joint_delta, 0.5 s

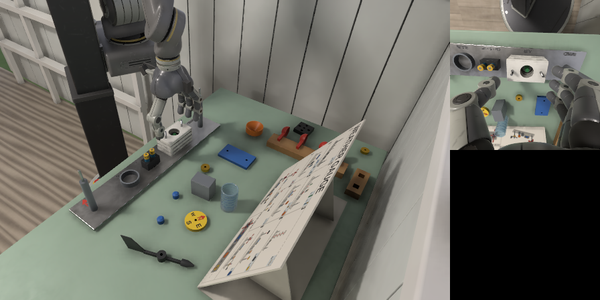R joints 81 11 -5 141 -5 33 -126, 87 -332 113, 1 -1 -100, 88 48 1, 100, tips 0 -62 176, 30 61 178, 0 61 178, -30 60 178. Torso joints 759. Base. Camera -125 -1028 665, 36 64 -68, 89 -45 4

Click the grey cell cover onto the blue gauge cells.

R532624517256469651390465t500516500i500477500m500477500r500476500 B500500500
